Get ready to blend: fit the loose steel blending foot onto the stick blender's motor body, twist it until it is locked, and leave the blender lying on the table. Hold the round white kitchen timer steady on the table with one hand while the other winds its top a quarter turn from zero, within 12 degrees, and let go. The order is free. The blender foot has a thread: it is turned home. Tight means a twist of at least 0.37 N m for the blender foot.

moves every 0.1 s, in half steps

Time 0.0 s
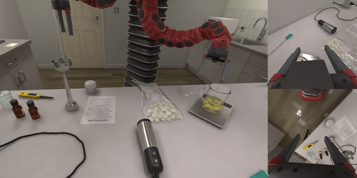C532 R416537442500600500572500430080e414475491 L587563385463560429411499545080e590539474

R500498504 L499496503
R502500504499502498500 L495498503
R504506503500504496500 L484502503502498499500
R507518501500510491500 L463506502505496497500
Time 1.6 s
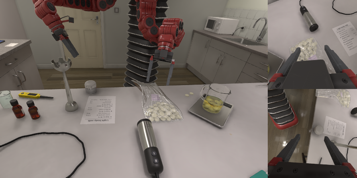C532 R426566437551586491520478404080e399500491 L529575389484582445403497524080e566538466

R518558491501534466500 L376520529516486497500e426488444
R518558491501534466500 L375520531516486497500e420488445
R519558489501534466500 L375520536516486497500e410494443
R519560489501534466500 L377522540516486497500e405494446
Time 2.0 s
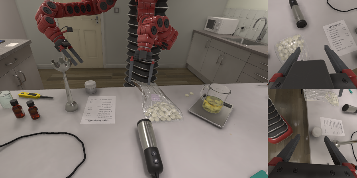C532 R429577435564574481497478402080e396513495 L508579394490587452401497515080e553536457

R519558489501534466500 L377520540515486499500e401494448
R516558488501534466500 L379520543514486498500e397488452
R516556488501534466500 L378520546514486498500e390490456
R516558488501532466500 L379520549514486498500e382500462
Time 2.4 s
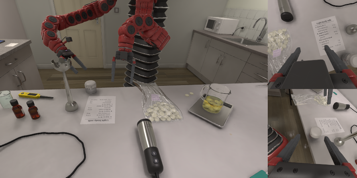C532 R431587432573561469474482405080e395529499 L488583401495591459400498507080e537535449

R516556488501532466500 L380520551514486498500e381500471
R514556487504534467500 L380520551513486498500e380494478
R514556487504534467500 L382520555513486498500e382488486
R513554489502532468500 L383520557513486498500e378486492
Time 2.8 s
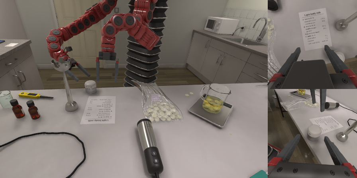C532 R434596429577546455454491412080e397544503 L468587409499594466400499498080e517534445

R514552491501530470500 L382520559513488498500e379492503
R510542493502524477500 L388518558511488499500e383496510
R505528496501518484500 L396518555510490502500e392500516
R501514497500512491500 L419514544507490501500e413502518
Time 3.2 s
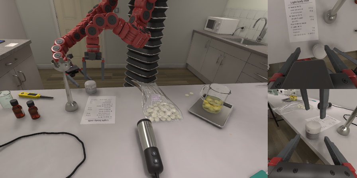C532 R435603428576536446442499418080e400554506 L450591418502596472400500491080e498533446

L441510533505494502500e436504515
R503500501 L466506521
hold
L495500504500500500500
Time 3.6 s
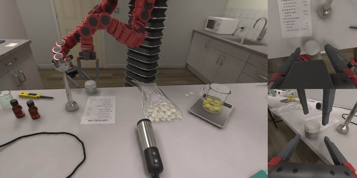C532 R435604428575536444441500420080e400556506 L444592421502597474401500489080e490534448

L501498502
hold
hold
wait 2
R504494505
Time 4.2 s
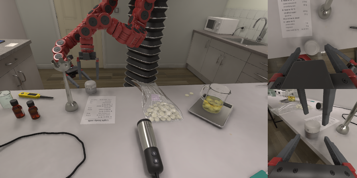C532 R435604428575536444441500420080e400556507 L444592421503597474401500489080e490534448

R505492506
hold
hold
hold
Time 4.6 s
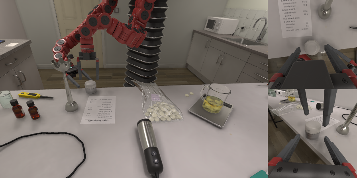C532 R436604428575536444441500420080e401556507 L444592421503597474401500489080e490534448

hold
R507500501 L502500504
R512504497 L502502504
R522512490 L504510505
R530516483 L505516502
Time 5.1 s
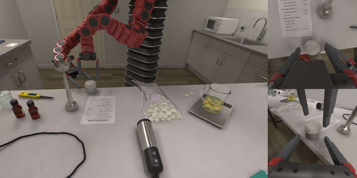C532 R437605427575536444441500420080e402556506 L444593421503597474401500489080e490534448

R538518477 L505522502e498524505
R541516475 L505524502e496530506
R541510475 L504526503e495532507
R534504479501500502500 L504524503e495528507
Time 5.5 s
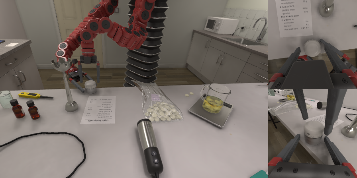C532 R444608422575535445441500419080e406556500 L445598421503597474401500489080e490538449

R526500485 L502522504e492526506
R515498490501500502460 L501516502500498500500e492524506
R512498497500500500460 L501512502
R506496499500500500460e510488480 L501506502
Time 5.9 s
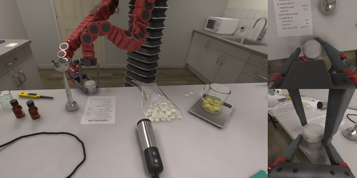C532 R446608420575536445441500419062e408555497 L445601421503597474401500488080e490542450

R504496503500500500460e507488483 L503502501500500500500
R504496505500500500490e505492487
R504496505500500500490e502500495 L501498502
R504496505500500500490e501502497 L501498502500500500460
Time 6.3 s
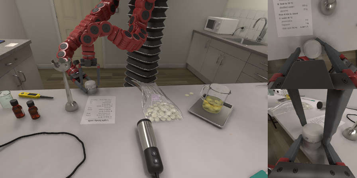C532 R446608420575536445441500419061e409553495 L445601421503597474401500488080e490542450

Re499502498 L501498502500500500460
L501500502500500500460
L501500502500500500460
L501500502500500500460
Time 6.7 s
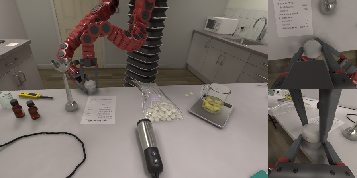C532 R446608420575536445441500419061e409552494 L445601421503597474401500488061e490542450

L501500502500500500490
L501500502500500500490
L501500502500500500490
hold
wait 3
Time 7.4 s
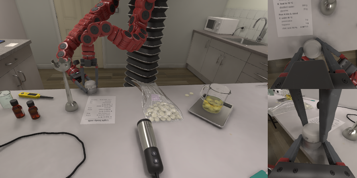C532 R446608420575536445441500419061e408552494 L445601421503597474401500488061e490542450

L501500502500516500500
L501500502500530500500
L501500502500542500500
L501500502500546500500
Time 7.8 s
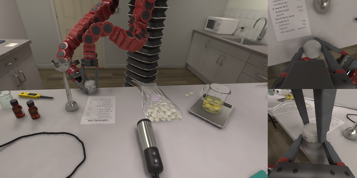C532 R446608420575536445441500419061e408551494 L445601421499597474400500504061e492542450

L499500503500548500500e523512498
Re508518507 L499500503500548500500
L499500503500548500500
L499500503500548500500
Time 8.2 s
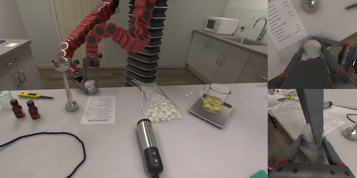C532 R446608420575536445441500419061e409553495 L445601421492597475405500531061e496543449

L501500502500548500500
L499500503500548500500
L499500503500548500500e517508494
Re503514505 L499500503500548500500
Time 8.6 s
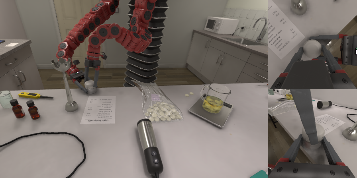C532 R446608420575536445441500419061e409551494 L444601421486597478417500555061e501543448

L499500503500548500500e513512496
L499500503500548500500
L499500503500548500500
L499500503500548500500
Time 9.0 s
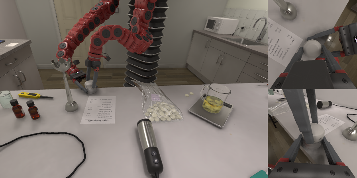C532 R446608420575536445441500419061e408550493 L444601421480597483435500576061e504544448

L499500503500548500500
L499500503500548500500
L499500503500548500500
L499500503500548500500
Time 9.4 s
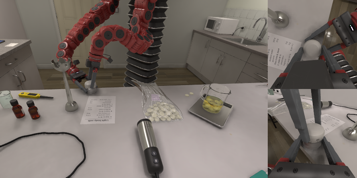C532 R446608420575537445441500419061e408550493 L444601421477597489457500590061e506544446

L499500503500548500500
L499500503500548500500
L499500503500548500500
L499500503500544500500
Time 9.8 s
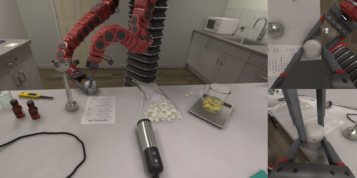C532 R446608420575536445441500419061e408550493 L444601421475597496483500599061e506544445

L499500503500532500500
hold
hold
hold
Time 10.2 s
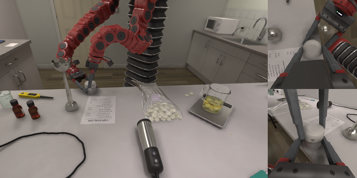C532 R446608420575536445441500419061e408551493 L444601421474597498494500600061e506544444

hold
L501498502
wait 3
L501498502500500500519
hold
hold
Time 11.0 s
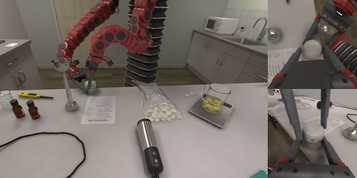C532 R446608420575536445441500419061e408551493 L444601421474597498494500600079e506544444

hold
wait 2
R504496505500500500519 L499496503
L501486502
L501472502
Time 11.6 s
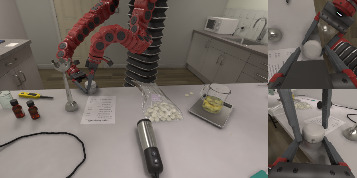C532 R447608420575536445441500419075e408550493 L444601421474597498494500600080e505544444

R494492510 L509456496499494503500
R484488517 L517446485495488504500
R465480528 L531444472490478507500
R448472534 L543448459486470509500
